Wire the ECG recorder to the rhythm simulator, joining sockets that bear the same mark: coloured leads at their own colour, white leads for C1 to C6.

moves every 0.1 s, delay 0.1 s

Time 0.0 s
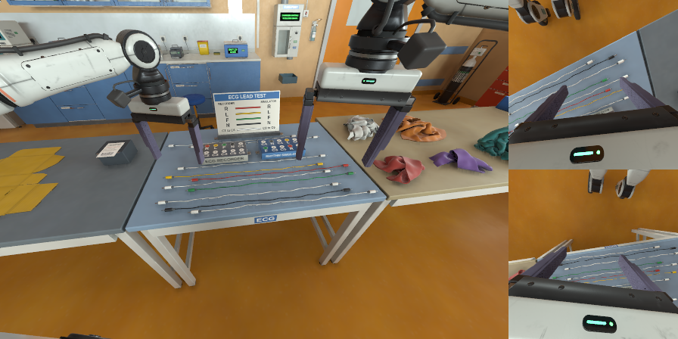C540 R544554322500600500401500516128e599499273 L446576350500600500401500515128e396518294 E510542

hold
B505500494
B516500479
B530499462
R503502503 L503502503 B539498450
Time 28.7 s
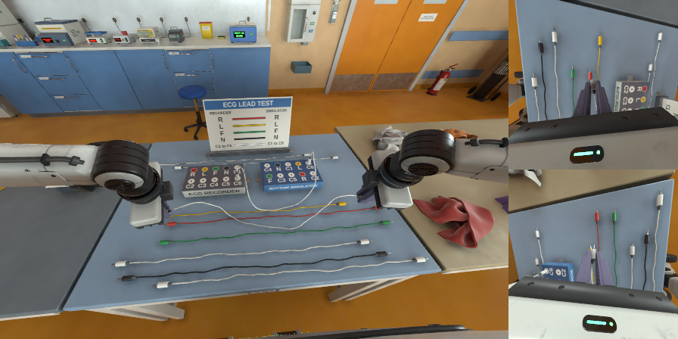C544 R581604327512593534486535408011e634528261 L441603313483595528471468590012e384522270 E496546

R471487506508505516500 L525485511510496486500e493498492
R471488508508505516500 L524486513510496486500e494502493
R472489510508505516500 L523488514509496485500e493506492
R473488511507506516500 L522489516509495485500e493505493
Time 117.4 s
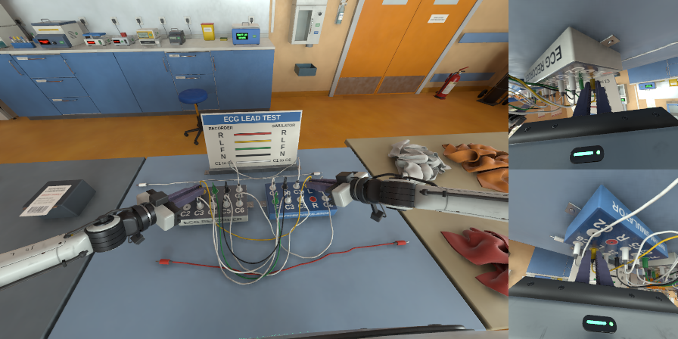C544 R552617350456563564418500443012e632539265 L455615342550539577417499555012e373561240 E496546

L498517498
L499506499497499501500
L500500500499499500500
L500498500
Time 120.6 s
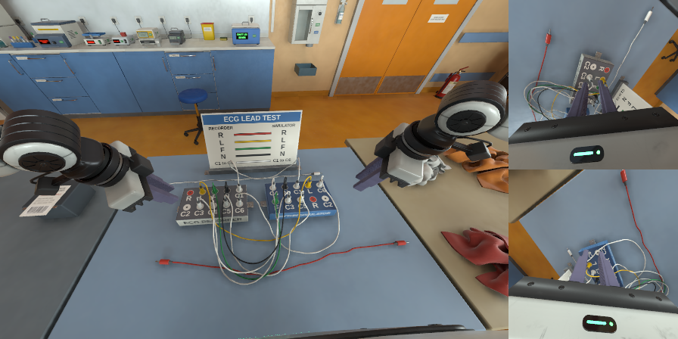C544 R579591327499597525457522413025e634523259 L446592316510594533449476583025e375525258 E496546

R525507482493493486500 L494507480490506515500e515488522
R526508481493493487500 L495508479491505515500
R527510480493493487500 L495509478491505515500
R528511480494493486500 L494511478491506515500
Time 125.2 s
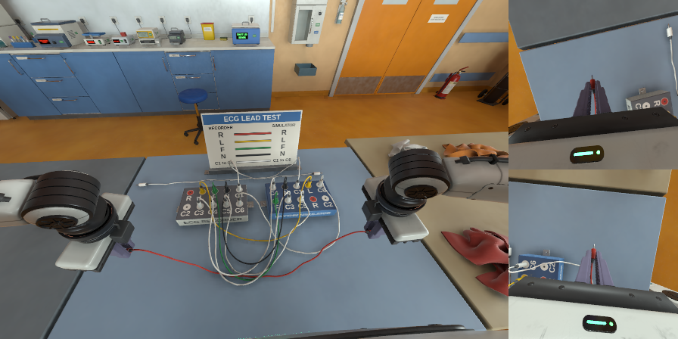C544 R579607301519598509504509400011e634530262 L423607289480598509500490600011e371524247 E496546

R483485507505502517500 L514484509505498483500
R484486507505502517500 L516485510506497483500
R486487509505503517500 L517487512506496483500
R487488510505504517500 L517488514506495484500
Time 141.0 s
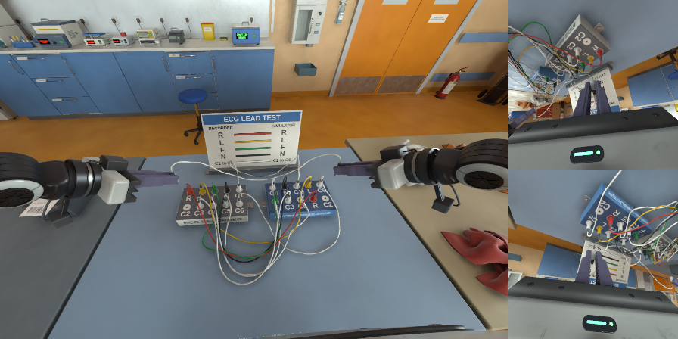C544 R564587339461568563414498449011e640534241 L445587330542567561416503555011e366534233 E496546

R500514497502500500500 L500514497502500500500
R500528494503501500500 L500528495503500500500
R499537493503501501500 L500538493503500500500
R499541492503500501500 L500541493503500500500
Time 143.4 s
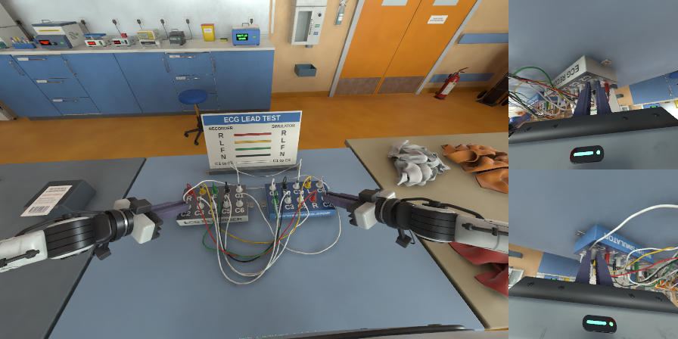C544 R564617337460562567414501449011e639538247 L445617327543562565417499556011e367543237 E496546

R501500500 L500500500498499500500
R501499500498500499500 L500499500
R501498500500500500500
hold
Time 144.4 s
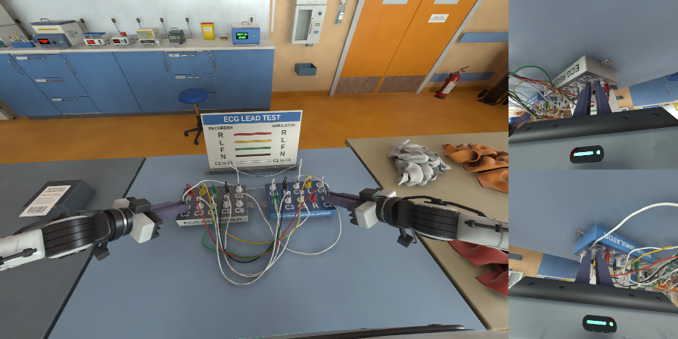C545 R564617336460564566414499449011e639538246 L445617326542564564416500555011e367542236 E496546

hold
hold
R500500499 L500500499
R500497498 L499496498
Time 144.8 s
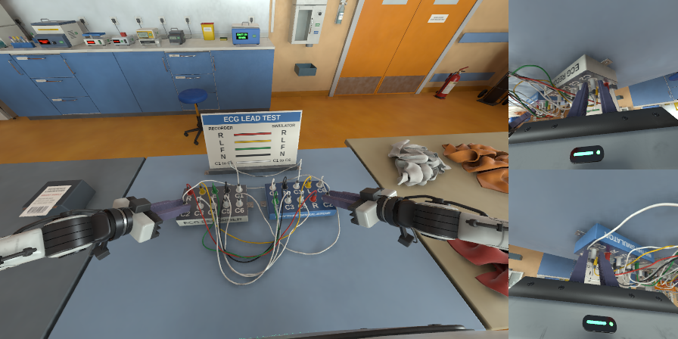C544 R564616336460564566414500449024e639538246 L445617327542564565416500555024e367542236 E496546

R502489496 L498489496
R503480496 L497480495
R503473496 L497474495
R503467495 L497468496
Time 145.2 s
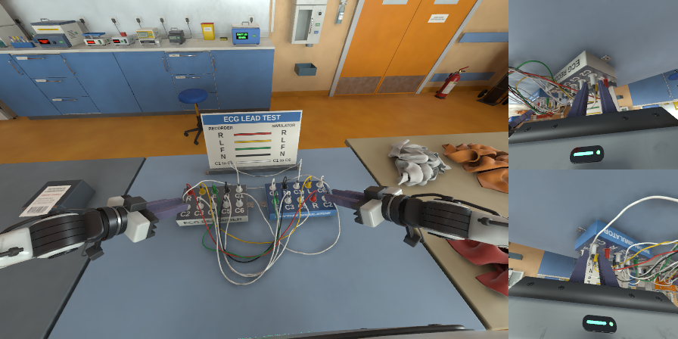C544 R565610334460564566414500449024e640536240 L444610325542564565416500555024e366539231 E496546

R503461495 L496461495
R506457494e500499473 L493456493
R511455492500500500500e500502469 L489455491
R518457490500500500508e499502468 L483458488500501500508
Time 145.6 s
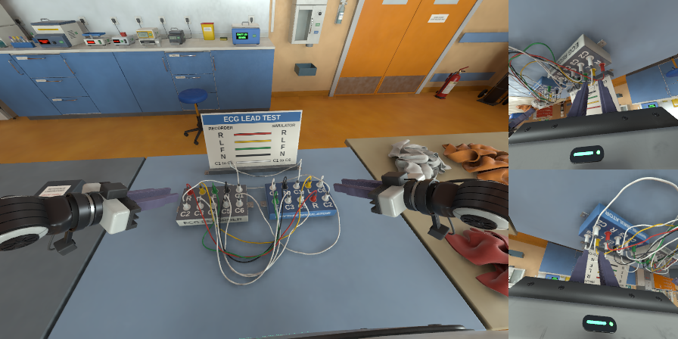C544 R568592332461564566414500449024e641534228 L442592322542564565416500555024e365534221 E496546

R525462489e497502467 L477462486
R526469489500500500513 L475469486500500500513
R524477491 L478476488
R521483494500500500503 L481482490500500499503e505505476
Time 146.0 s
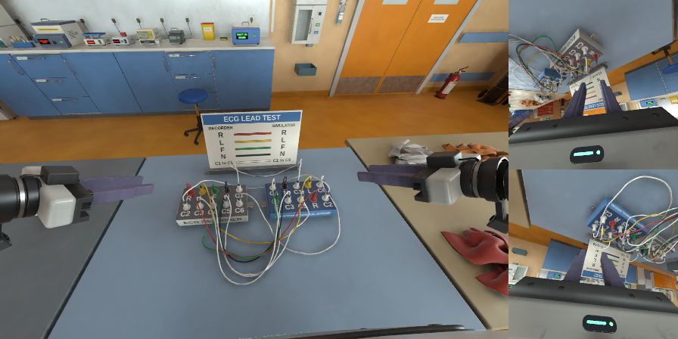C544 R578576327461564566414500449037e639536215 L432577316542564565416499555037e366534206 E496546

R518485495 L483485491
R513489496 L488490494
R506495498 L494496498
hold
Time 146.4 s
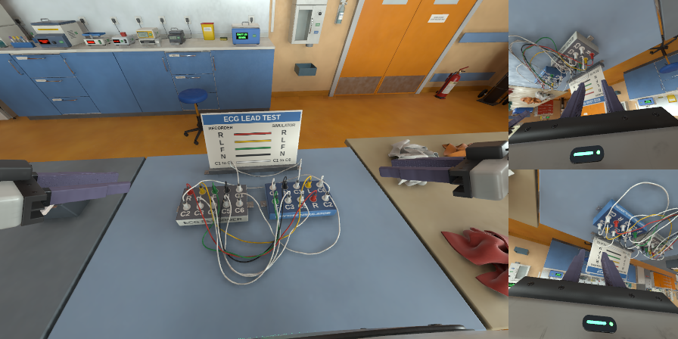C544 R585571325461564566414500449040e638537210 L426571313542563565416500555040e368535200 E496546

hold
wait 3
R500501500
hold
R501501500
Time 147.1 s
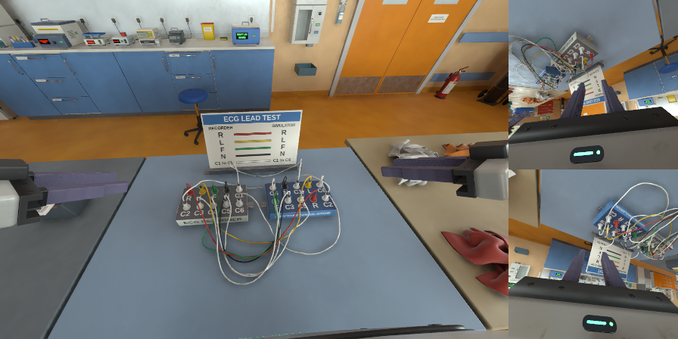C544 R585571325461564566414500449040e638536210 L425571313542563565416500555040e368535200 E496546

hold
hold
hold
hold
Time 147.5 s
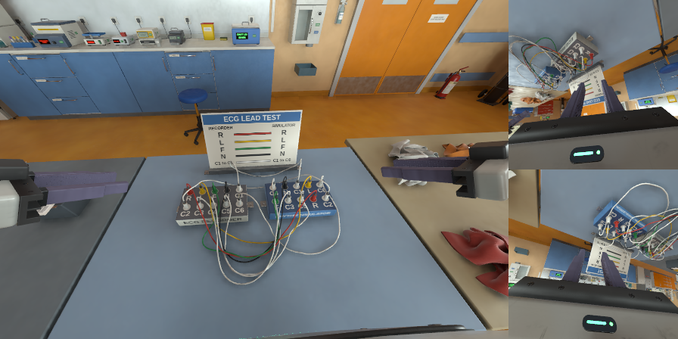C544 R585571325461564566414500449040e638536210 L425571313542563565416500555040e368535200 E496546

hold
hold
hold
hold
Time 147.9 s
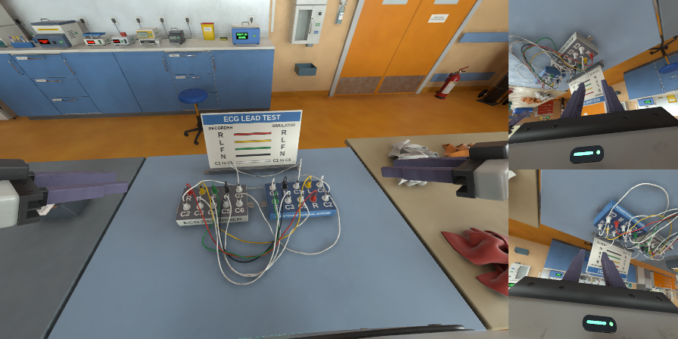C544 R585571325461564566414500449040e638536210 L425571313542563565416500555040e368535200 E496546

hold
hold
hold
hold
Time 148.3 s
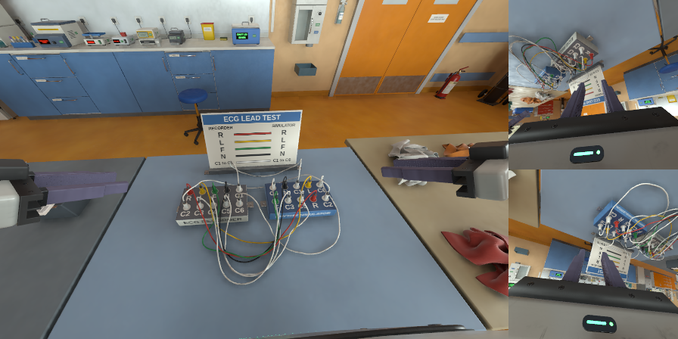C544 R585571325461564566414500449040e638536210 L425571313542563565416500555040e368535200 E496546

done
